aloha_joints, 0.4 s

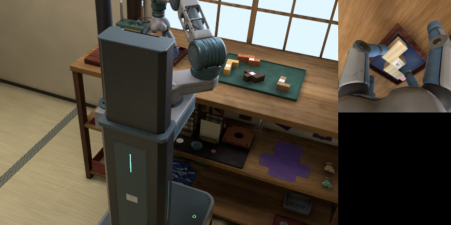R joints 49 -94 52 62 2 67 47, 531 226 849, 1 -1 -100, 100 -8 1, 49, tips 0 -34 157, 98 0 156, 0 34 157, -97 0 156. Torso joints 545. Base. Camera -1109 -482 1737, 75 29 -59, 38 -92 3
[0.856, -1.640, 0.901, 1.077, 0.040, 1.164, 0.827, 0.30, 0.000, -0.034, 0.157, 0.098, 0.000, 0.156, 0.000, 0.034, 0.157, -0.097, 0.000, 0.156, 0.545, 0.000, 0.000, 0.000]

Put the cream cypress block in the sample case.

[0.861, -1.644, 0.913, 1.083, 0.034, 1.138, 0.832, 0.21, 0.000, -0.019, 0.151, 0.097, 0.000, 0.156, 0.000, 0.008, 0.146, -0.097, 0.000, 0.156, 0.545, 0.000, 0.000, 0.000]
